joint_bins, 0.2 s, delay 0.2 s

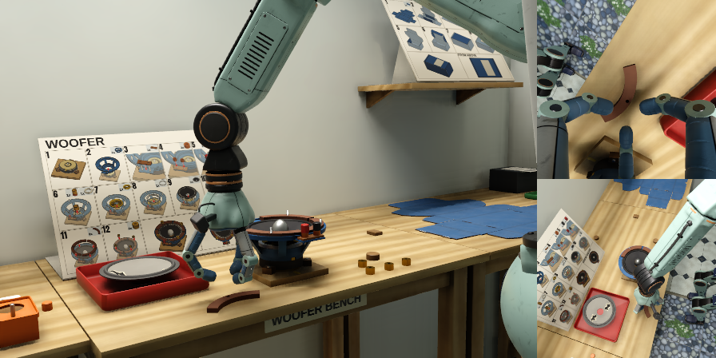R joints -36 43 99 -9 32 38, 402 306 38, 0 0 -100, 100 7 0, 37, tips 0 -27 133, 23 13 133, -23 13 133. Torso joints 280. Base. Camera -349 746 321, 81 -57 -14, -58 -82 -3

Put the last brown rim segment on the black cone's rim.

129 137 125 127 122 121 66 128 128 128 128 128 128 128 128 128 128 128 128 128
